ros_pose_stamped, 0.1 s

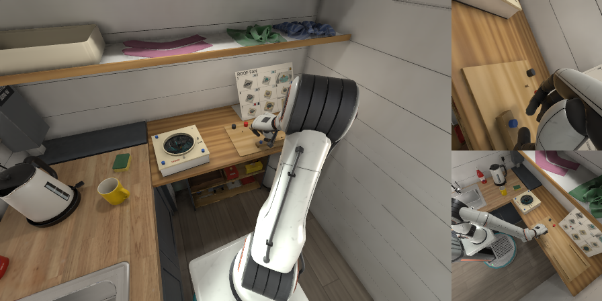R 595 -345 62, 19 -32 -93, 92 38 6, 13, tips 24 42 155, 25 91 157, 9 62 106, -14 57 94, -30 55 85. Camera 15 123 725, 63 -27 -73, -40 -92 0
pose: {position: {x: 0.5949, y: -0.3451, z: 0.0624}, orientation: {x: 0.551, y: 0.813, z: -0.081, w: 0.170}}
gripper: {position: 0.0127}
thumb: {thumb_x: 0.0244, thumb_y: 0.0423, thumb_z: 0.1549}
index: {index_x: 0.0249, index_y: 0.0911, index_z: 0.1566}
middle: {middle_x: 0.0089, middle_y: 0.0616, middle_z: 0.1055}
ring: {ring_x: -0.0141, ring_y: 0.0573, ring_z: 0.0935}
little: {little_x: -0.0302, little_y: 0.0553, little_z: 0.0846}

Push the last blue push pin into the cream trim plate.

pose: {position: {x: 0.5955, y: -0.3447, z: 0.0625}, orientation: {x: 0.551, y: 0.813, z: -0.083, w: 0.171}}
thumb: {thumb_x: 0.0244, thumb_y: 0.0420, thumb_z: 0.1554}
index: {index_x: 0.0246, index_y: 0.0909, index_z: 0.1572}
middle: {middle_x: 0.0089, middle_y: 0.0616, middle_z: 0.1063}
little: {little_x: -0.0295, little_y: 0.0551, little_z: 0.0843}
